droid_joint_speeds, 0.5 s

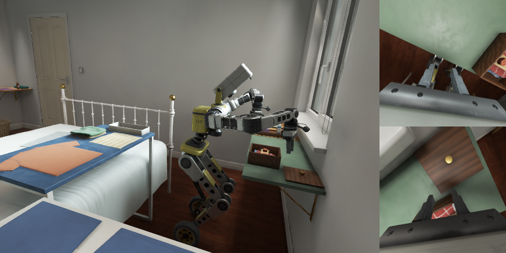R joints 100 39 -89 92 -89 94 -107, 504 -185 884, 14 -2 -99, -35 -94 -2, 43. L joints 121 47 -95 131 -63 89 -84, 293 141 917, 0 0 -100, 23 -97 0, 40. Torso joints 255. Base. Camera 315 -1432 1287, -30 92 -26, 94 33 6

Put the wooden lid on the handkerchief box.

[-0.10, 0.06, 0.00, -0.41, -0.14, -0.21, -1.06, 0.59, 0.00, 0.00, 0.00, 0.00, 0.00, 0.00, 0.00, 0.64, 0.000, 0.000, 0.000, 0.000]
